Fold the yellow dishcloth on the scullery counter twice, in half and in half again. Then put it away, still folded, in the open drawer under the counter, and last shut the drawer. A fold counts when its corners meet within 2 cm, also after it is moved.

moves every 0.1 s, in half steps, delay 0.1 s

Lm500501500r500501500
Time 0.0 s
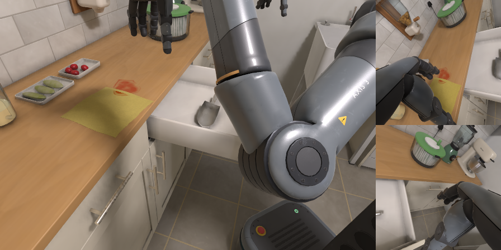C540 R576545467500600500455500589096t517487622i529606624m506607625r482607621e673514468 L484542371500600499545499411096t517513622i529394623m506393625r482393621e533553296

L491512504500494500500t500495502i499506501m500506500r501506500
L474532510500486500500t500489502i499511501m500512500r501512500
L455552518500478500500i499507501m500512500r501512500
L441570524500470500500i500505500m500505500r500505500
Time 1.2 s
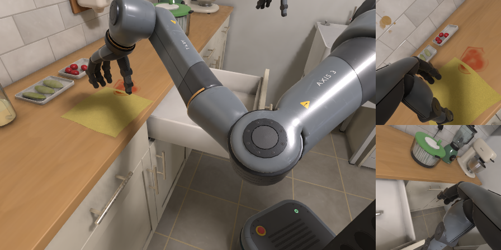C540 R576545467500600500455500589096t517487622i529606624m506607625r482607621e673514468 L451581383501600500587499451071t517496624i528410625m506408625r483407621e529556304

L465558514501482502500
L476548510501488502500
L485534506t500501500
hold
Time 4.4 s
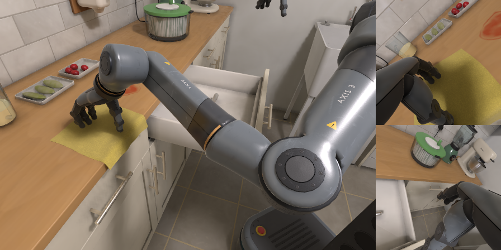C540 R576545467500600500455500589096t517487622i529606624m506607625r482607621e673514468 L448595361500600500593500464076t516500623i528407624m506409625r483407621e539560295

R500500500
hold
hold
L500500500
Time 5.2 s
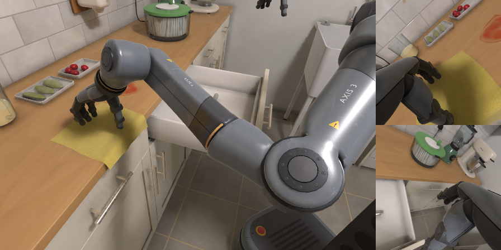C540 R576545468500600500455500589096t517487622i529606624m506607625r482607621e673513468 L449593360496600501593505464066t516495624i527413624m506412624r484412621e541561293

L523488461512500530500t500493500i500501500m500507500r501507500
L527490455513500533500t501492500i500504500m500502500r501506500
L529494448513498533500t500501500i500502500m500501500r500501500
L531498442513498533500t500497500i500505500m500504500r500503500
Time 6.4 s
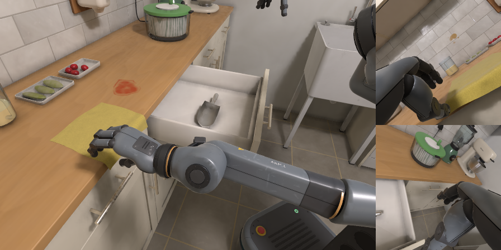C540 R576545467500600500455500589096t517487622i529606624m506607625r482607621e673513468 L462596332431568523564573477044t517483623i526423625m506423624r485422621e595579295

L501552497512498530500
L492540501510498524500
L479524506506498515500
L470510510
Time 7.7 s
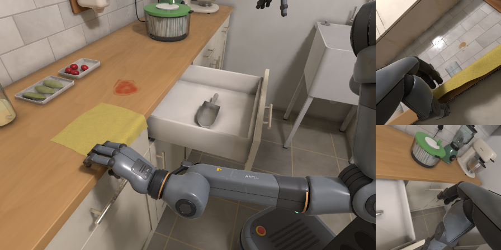C540 R576545467500600500455500589096t517487622i529606624m506607625r482607621e673513468 L455605334418550527548587485043t517483623i526423625m506423624r485423621e591589309

L504494499t500496500i500505500m500505500r500505500
L504494499t500502500i500504500m500505500r500505500
L504494499i500504500m500505500r500505500
L504494499i500504500m500505500r500505500
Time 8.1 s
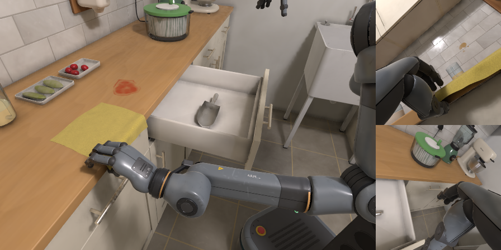C540 R576545467500600500455500589096t517487622i529606624m506607625r482607621e673513468 L456604333418550527548587485033t517479623i526429625m506430624r485429621e592589309

L503494501t500501500i500504500m500505500r500505500
L503494501i500504500m500505500r500505500
L504494499i500505500m500505500r500505500
L504494499i500505500m500505500r500505500
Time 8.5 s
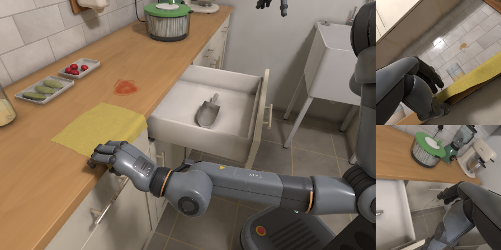C540 R576545467500600500455500589096t517487622i529606624m506607625r482607621e673513468 L456603333418550527548587484030t517482623i525434625m506436624r486435621e593588309

L504494499i500505500m500505500r500505500
L504496499i500505500m500505500r500506500
Li500505500m500505500r501506500
L502500499i500505500m500505500r501506500
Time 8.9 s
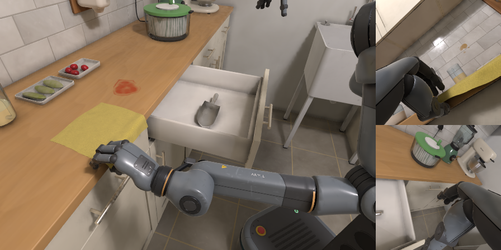C540 R576545467500600500455500589096t517487622i529606624m506607625r482607621e673513468 L457602333418550527548587485024t517481623i525440625m506442625r486442621e593588308

Li500505500m500505500r501506500
Li500505500m500505500r501506500
L498498501499502498500i499506500m500505500r500505499
L493484503496502491500i499506499m500501500
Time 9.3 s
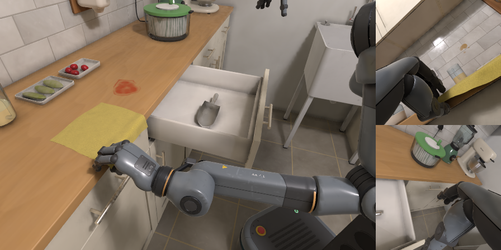C540 R576545467500600500455500589096t517487622i529606624m506607625r482607621e673513468 L457602333418550527548587485018t517481623i524446625m506448625r487449622e594588308

R500500500 L487472505491504482500t500494500i500502499m500501499
L478458509487506473500t501489499i500503499m500502499
L468452513485506467500t501486498i500503499m500504499
L458452519484506465500t501489498i500504499
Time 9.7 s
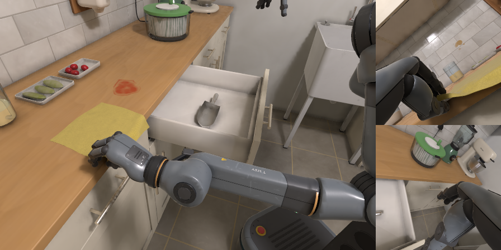C540 R576545467500600500455500589096t517487622i529606624m506607625r482607621e673514468 L454596334426561526558579478010t517477623i524451624m506450624r487452621e590584300

L446456526484506465500t500491499m500503500
L451472524487506473500t499502501i500497501m500499501
L475486512t499498502i500499501m500499501
Lt500497501
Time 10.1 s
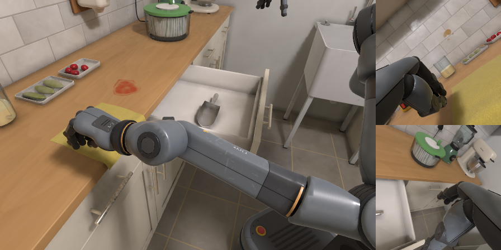C540 R576545467500600500455500589096t517487622i529606624m506607625r482607621e673514468 L445588338444580521573560468000t517468622i523453624m506454624r487452620e571571286

L502496499t500495500i500497500m500496500r500496500
Lt500493500
hold
Lt500494500
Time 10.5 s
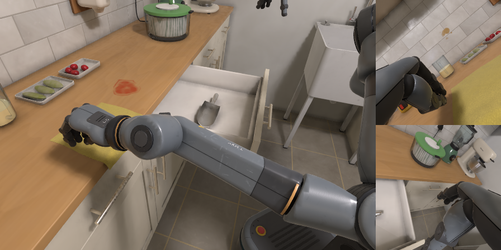C540 R576545467500600500455500589096t517487622i529606624m506607625r482607621e673514468 L444588339444580521574559468000t516465624i524453624m506450624r487450620e569570286

Lt501497499
Lt501495499i500499500
Li500499500
Lt501495499m500501500
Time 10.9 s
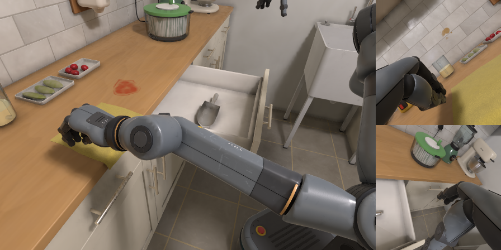C540 R576545467500600500455500589096t517487622i529606624m506607625r482607621e673514468 L444588339444580521574559468000t516463624i524452624m506449625r487448621e570570286

Lt501496499
hold
Li500498500
hold
Lm500499500
hold
Lt500497499
hold
Li500498500
Li500498500m500501500
Lt501496499i500498500
Li500498500
Lt501497499i500498500
Li500498500
Li500498500
Lt501496499i500498500
Li500498500
Li500498500
Li500498500
Li500498500
Li500498500
Li500498500
Li500498500
Li500498500
Li500498500
Li500498500
Li500498500
Li500498500
Li500498500
Li500498500
Lt500497499i500498500
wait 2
Li500498500
Lt501496499i500498500
Li500498500
L502500499i500495501
L515502494503498507500t501501499i501493501m500495500r500496501
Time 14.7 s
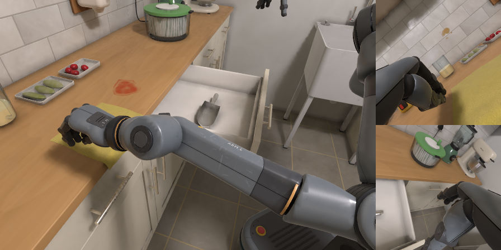C540 R576545467500600500455500589096t517487622i529606624m506607625r482607621e673514468 L444588339444580521574559468000t516462624i524451624m506450625r487448621e570570286

L533506487506496515500t500512500i502483502m500488500r499487501
L549510483511496522500t500521500i502475501m500476501r498477501
L555512480512496525500t500520500i502477499m500482500r498481500
L550518480512496525500m500486500
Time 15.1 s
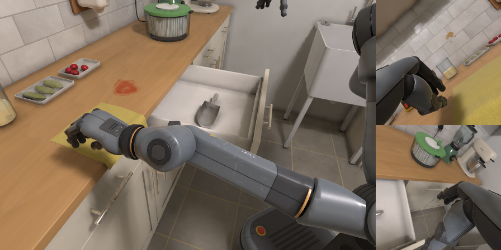C540 R576545467500600500455500589096t517487622i529606624m506607625r482607621e673514468 L450589336436574523568568472019t516472624i525437626m506438625r486436622e580576290

L545522482512496525500t500505500r499495499
L538530487510496520500t501501500m500496500
L527536491506496515500
L517540493504498511500r500499500
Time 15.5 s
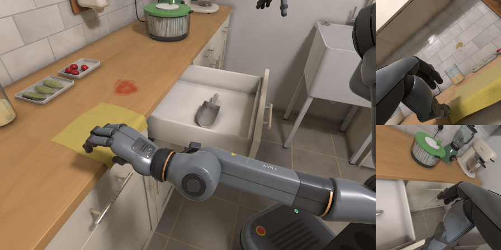C540 R576545467500600500455500589096t517487622i529606624m506607625r482607621e673513468 L460593333424559526556581480045t516484624i526423625m506424625r485424621e596583301

L509542496506500509500
L503544497505498507500
L497542499503498507500
L487528505502500506500
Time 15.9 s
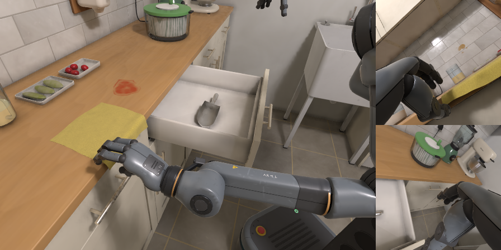C540 R576545467500600500455500589096t517487622i529606624m506607625r482607621e673514468 L462602332419552527550585483045t517484623i526423625m506423625r485423621e598586307

L474512510501500502500
L468502511
L469498508
L481498506
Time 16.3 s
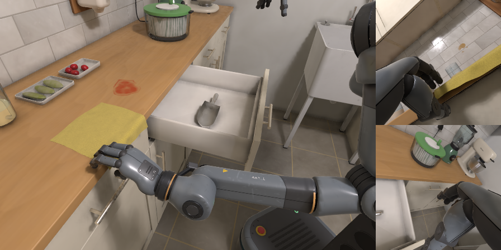C540 R576545467500600500455500589096t517487622i529606624m506607625r482607621e673514468 L458606334418550528547587484045t517484623i526423625m506423625r485423621e593588309

L493498503
hold
hold
L502498499t500498500i500503500m500502500r500502500
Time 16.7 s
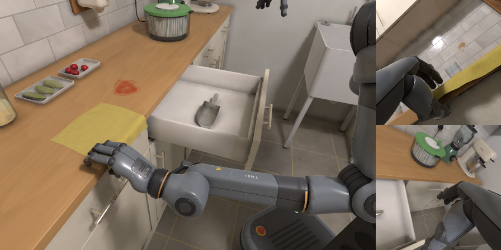C540 R576545467500600500455500589096t517487622i529606624m506607625r482607621e673514468 L455605334418550527548587484045t517484623i526423625m506423625r485423621e591589310

L504496499t500495500i499506500m500505500r500505500
L504494499m500505500
L504494499t500496500i499506500m500505500r500505500
L504494499t500496500i499507500m500506500r500505500
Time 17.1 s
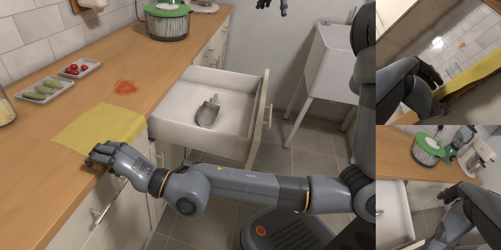C540 R576545467500600500455500589096t517487622i529606624m506607625r482607621e673514468 L456604334418550527548587484036t517480624i526428625m506428625r485427621e592589309

L504494499t500501500i499507500m500505500r500505500
L504494499i499507500m500506500r500505500
L504494499i499507500m500506500r500505500
L503494501i499507500m500506500r500505500
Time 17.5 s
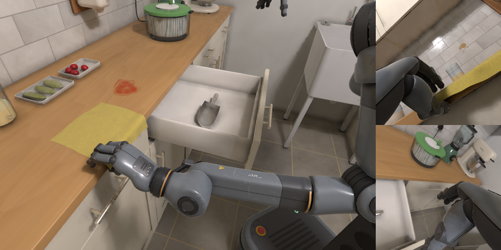C540 R576545467500600500455500589096t517487622i529606624m506607625r482607621e673514468 L456603334418550527548586484028t517480624i525437625m506435625r486433621e593588309

L503494501t500501500i499507499m500506499r500505500
L504494499i499507499m500506500r500505500
L504494499i499506500m500505500r500505500
L504496499i500505500m500505500r500505500
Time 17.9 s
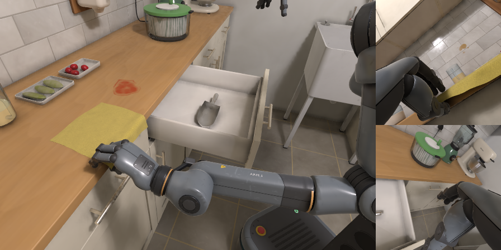C540 R576545467500600500455500589096t517487622i529606624m506607625r482607621e673514468 L457602334418550527548587484022t517481624i524445625m506441624r486439621e593588309

Li499506499m500506500r500505500
L502500499m500505500r500505500
Lm500505500r500505500
Lt500495500i500502500m500501500r501506500
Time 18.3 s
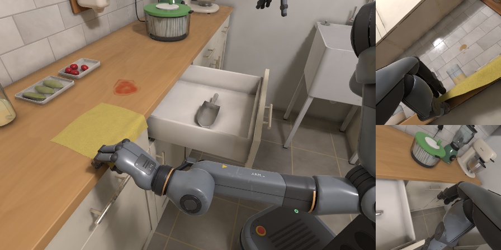C540 R576545467500600500455500589096t517487622i529606624m506607625r482607621e673513468 L457601334418550527547587484017t517481624i524449625m506448625r487445621e594588308

Lt500490499i500504499m500501499r501506500
Lt501486498i499508497m500503498
Lt501486498i499509497m500505498
hold
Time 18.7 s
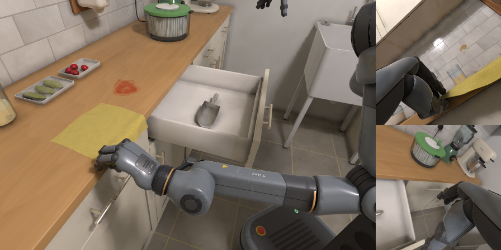C540 R576545467500600500455500589096t517487622i529606624m506607625r482607621e673514468 L458601334418550528547587484003t517470622i524452624m506451624r487452621e594588308

Lt500498500i500504498m500503500
Lt500498500m500503500
Lt500496499i500503499
Lt500496499
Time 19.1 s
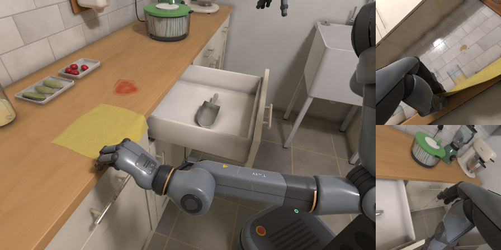C540 R576545467500600500455500589096t517487622i529606624m506607625r482607621e673514468 L458601334418550528547587484000t517469623i523455623m506452625r487452621e594588308

hold
Li500502499
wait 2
L490490502496502489500
L483476505492504480500
L476462510487506473500
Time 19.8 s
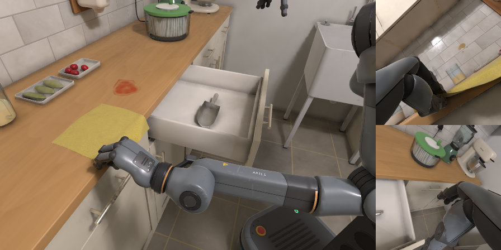C540 R576545467500600500455500589096t517487622i529606624m506607625r482607621e673514468 L457599334421555527552584482000t517469623i523455623m506454624r487453621e593587307

L470454512486506469500
L456450520485506467500
L445458524484506465500t501492499
L438464527484506465500t501492498
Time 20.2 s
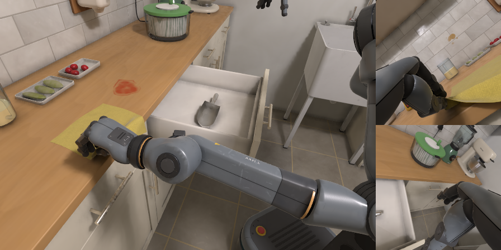C540 R576545467500600500455500589096t517487622i529606624m506607625r482607621e673514468 L449591337437574523568567472000t516471623i523457622m506455624r487453621e582579293

L432472529484506465500t502491498i500501500m500501499
L428478531482506466500t502490497
L428488531482506466500i500502499
L427498533482506466500
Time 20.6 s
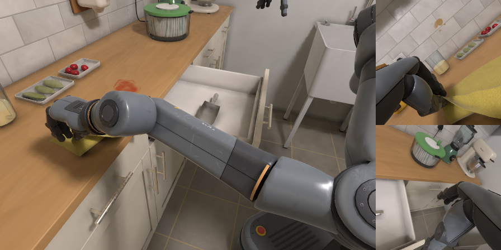C540 R576545467500600500455500589096t517487622i529606624m506607625r482607621e673514468 L433587343463592515583540460000t516468623i523455623m506455623r487453621e548552283

L429506533484506465500
L436514528485506467500
L445520524483506468500
L455524518483506468500
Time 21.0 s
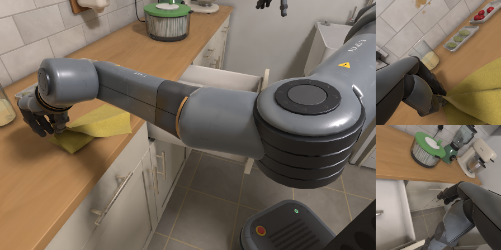C540 R576545467500600500455500589096t517487622i529606624m506607625r482607621e673514468 L421590348485599506587516454000t516468623i523455623m506455623r487453621e531537291

L465526514486506469500
L475526508490504476500
L483520505491502482500
L493512503494502490500
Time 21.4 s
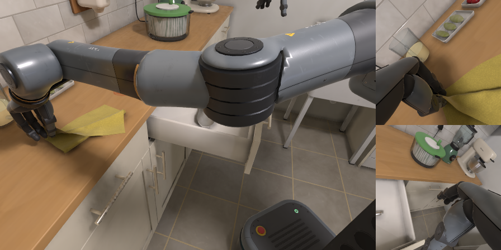C540 R576545468500600500455500589096t517487622i529606624m506607625r482607621e673513468 L415596351506600496586493450000t516468622i523455623m506455623r487453621e517533310

hold
hold
hold
hold
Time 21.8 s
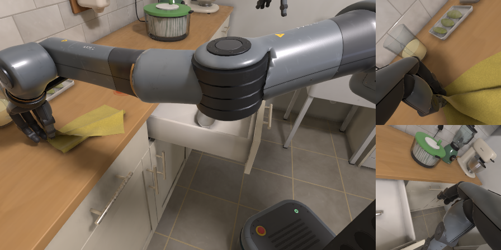C540 R576545467500600500455500589096t517487622i529606624m506607625r482607621e673513468 L415597351509599494586489450000t516467622i523454623m506455623r487453621e515535315

hold
hold
L501500502
hold
L501500502
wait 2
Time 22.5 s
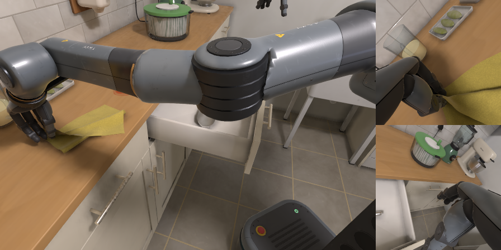C540 R576545467500600500455500589096t517487622i529606624m506607625r482607621e673513468 L415597351509599494586489450000t516467622i523454623m506455623r487453621e515535315

L508486493
L516474485
L521468483
L527472481e513460462
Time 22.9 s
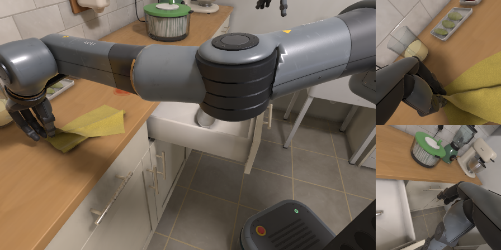C540 R576545467500600500455500589096t517487622i529606624m506607625r482607621e673513468 L417593349509599494586489450000t516467622i523454623m506455623r487453621e516532312

L529478482e519464460
L531482481e522476459
L529486482e522486463
L526488483e516490470
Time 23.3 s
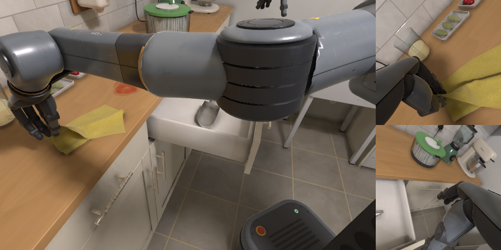C540 R576545467500600500455500589096t517487622i529606624m506607625r482607621e673514468 L423589345508599494586490450000t516467622i523454623m506455623r487453621e520525303

L515494490
L507500495501500497500
hold
hold
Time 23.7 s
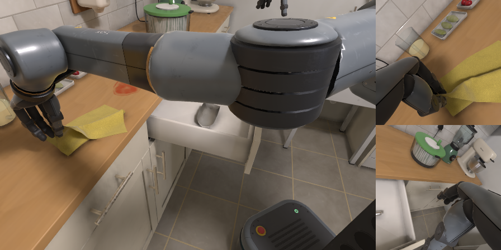C540 R576545467500600500455500589096t517487622i529606624m506607625r482607621e673514468 L426587343509599495586489450000t516467622i523454623m506455623r487453621e523524299

hold
hold
L502498499
hold
hold
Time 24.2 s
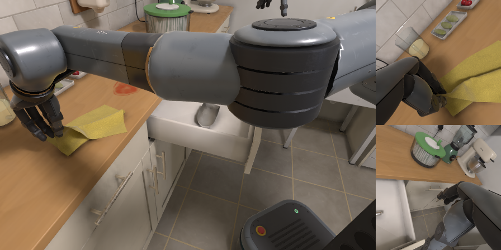C540 R576545467500600500455500589096t517487622i529606624m506607625r482607621e673514468 L426587343509599495586489450000t516467622i523454623m506455623r487453621e523524299

hold
L486510508
L472520516
L466526518
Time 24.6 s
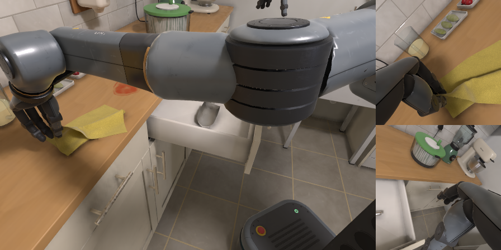C540 R576545467500600500455500589096t517487622i529606624m506607625r482607621e673514468 L424589344510599495586489450000t516467622i523454623m506455623r487453621e522525300

L470528516
L475528514
L481524512
L490516506
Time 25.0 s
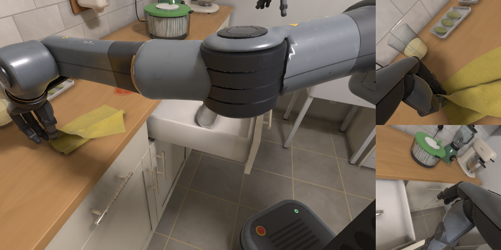C540 R576545467500600500455500589096t517487622i529606624m506607625r482607621e673514468 L418595348510599495586489450000t516467622i523454623m506455623r487453621e517529309

hold
L500500500
hold
Lr500499500
L499500503501500504500t501502501i501492503m500489503r499490502
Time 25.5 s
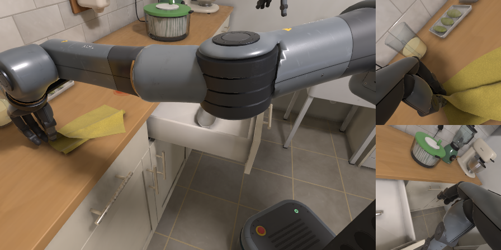C540 R576545467500600500455500589096t517487622i529606624m506607625r482607621e673514468 L417596348510599495586489450000t516467622i523454623m506455623r487453621e516532311

L498500505502500506500t500519502i503469504m500467504r498472503
L497500503502500506500t500531501i504456502m500457502r497462501
L497500503505500507500t500528500i503467500m500469499r497466498
L496502501506500509500i502480497
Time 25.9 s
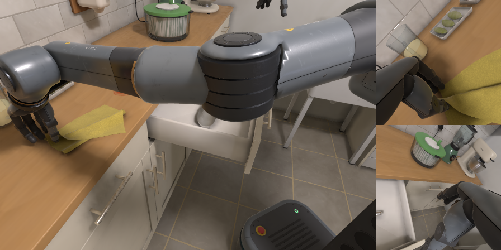C540 R576545467500600500455500589096t517487622i529606624m506607625r482607621e673514468 L416596349507600496586492450040t516483625i526428628m506426627r485427624e517532310

L494504500506500510500i501492498m500492498r499491498
L493502503507500512500m500494499
L489504504508500514500
L479502506509500516500
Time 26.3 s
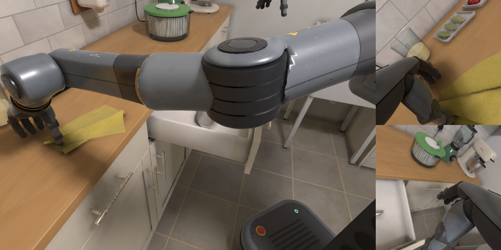C540 R576545467500600500455500589096t517487622i529606624m506607625r482607621e673514468 L414597350499600501586501449075t517499624i528408625m506408625r483407621e518532308

L475496508510500515500
L492474507506502510500
L516450509501504504500
L549456521497516497500e516458465
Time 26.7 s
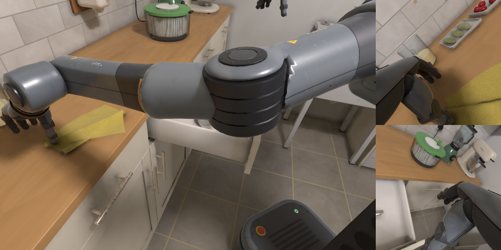C540 R576545467500600500455500589096t517487622i529606624m506607625r482607621e673514468 L411594352489599507585513449076t517499623i528408625m506407624r483407621e520532305

L574476535495528493500e515464468
L584488544492534490500e517478472
L583492546492536490500
L578498544492534490500
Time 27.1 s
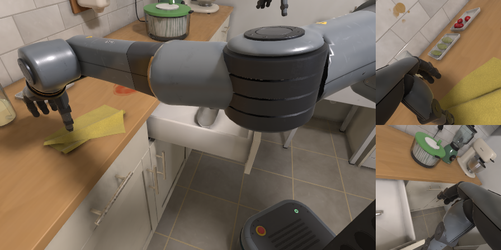C540 R576545467500600500455500589096t517487622i529606624m506607625r482607621e673513468 L424588358493600504576508435076t517499623i528408625m506407624r483407621e523526300

L572504540494530491500
L554518528495522493500
L535526516499512496500
L516518509
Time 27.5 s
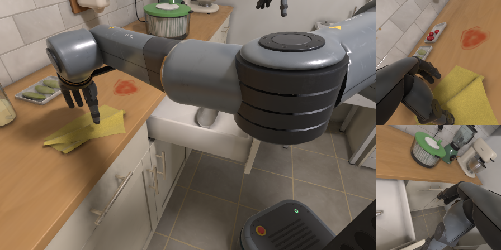C540 R576545467500600500455500589096t517487622i529606624m506607625r482607621e673513468 L439589366499600500560501420076t517499623i528408625m506407624r483407621e525527296

L505506502499502498500
L500500500
hold
L500504500
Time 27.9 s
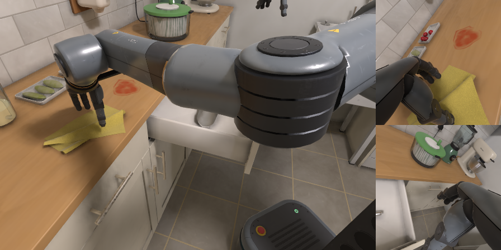C540 R576545467500600500455500589096t517487622i529606624m506607625r482607621e673513468 L441592367500600500558500419076t517499623i528408625m506407624r483407621e525528296

L500522500
L500542500
L500550500
L500546500
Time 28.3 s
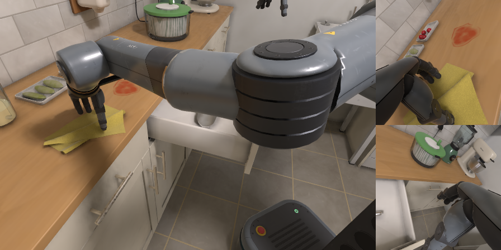C540 R576545467500600500455500589096t517487622i529606624m506607625r482607621e673513468 L441596367500600500558500419076t517499623i528408625m506407624r483407621e525529297

L500532500
L503530492499498498500
L507524475499492498500
L511522457501488497500t502497501m500499501
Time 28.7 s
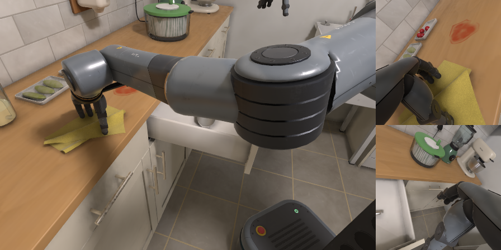C540 R577545467500600500455500589096t517487622i529606624m506607625r482607621e673513468 L441599368499600500558501419078t515501623i528407625m506407624r483407621e524531298

L517522441501484497500t503499501
L521522434501480497500
L519520439501482497500t501504500m500502501
L513518452502486499500t500505500
